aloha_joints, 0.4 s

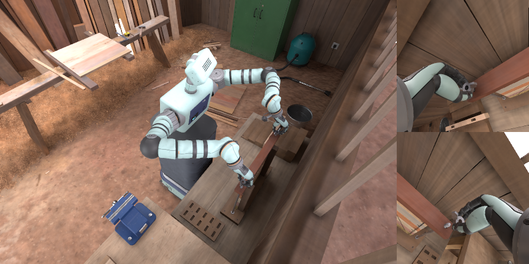R joints 135 82 -113 106 110 -69 69, 550 -270 423, 1 0 -100, 100 0 1, 15, tips 13 23 105, 18 51 105, 3 52 106. L joints 104 52 -67 99 113 -119 120, 549 110 391, -9 1 -100, -97 -24 8, 17, tips 12 -24 105, 18 -55 106, 5 -52 106. Torso joints 217. Base. Camera 649 -737 1286, -38 51 -77, 80 60 0
[1.813, 0.910, -1.165, 1.725, 1.965, -2.074, 2.098, 0.21, 0.012, -0.024, 0.105, 0.018, -0.055, 0.106, 0.005, -0.052, 0.106, 2.361, 1.435, -1.974, 1.844, 1.927, -1.196, 1.210, 0.19, 0.013, 0.023, 0.105, 0.018, 0.051, 0.105, 0.003, 0.052, 0.106, 0.217, 0.000, 0.000, 0.000]

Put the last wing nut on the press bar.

[1.810, 0.908, -1.165, 1.725, 1.961, -2.072, 2.098, 0.02, 0.012, -0.033, 0.103, 0.017, -0.052, 0.105, 0.005, -0.046, 0.103, 2.350, 1.420, -1.976, 1.834, 1.940, -1.200, 1.206, 0.01, 0.013, 0.036, 0.102, 0.017, 0.045, 0.104, 0.004, 0.045, 0.103, 0.217, 0.000, 0.000, 0.000]
